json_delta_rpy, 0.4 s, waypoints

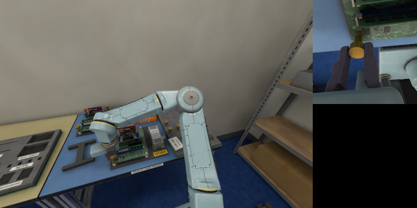R 382 258 48, 0 0 -100, 10 -100 0, 22. Camera 26 160 527, 82 -23 -53, -28 -96 0

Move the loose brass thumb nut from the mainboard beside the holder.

{"arm": {"position": {"x": 3.1, "y": 0.7, "z": 0.5}, "rotation": {"roll": 0.0, "pitch": 0.0, "yaw": 15.8}, "grip": 0.22}}
